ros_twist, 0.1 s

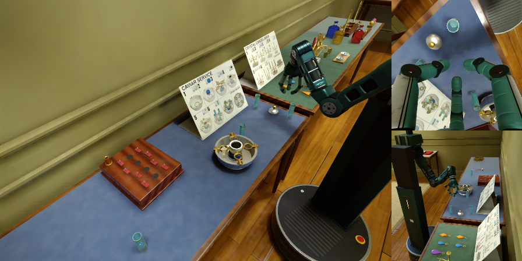R 42 -419 198, 0 0 -100, 77 64 0, 27, tips 0 -22 152, 19 11 153, -19 11 153. Base. Camera 943 159 788, -38 -65 -66, -84 54 -4

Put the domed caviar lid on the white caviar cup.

twist: {linear: {x: -0.033, y: -0.098, z: -0.134}, angular: {x: 0.00, y: -0.01, z: -0.46}}
gripper: {position: 0.028}
thumb: {thumb_x: 0.000, thumb_y: 0.000, thumb_z: 0.000}
index: {index_x: 0.000, index_y: 0.000, index_z: 0.000}
middle: {middle_x: 0.000, middle_y: 0.000, middle_z: 0.000}
cmd_vel: {linear: {x: 0.000, y: 0.000}, angular: {z: 0.00}}
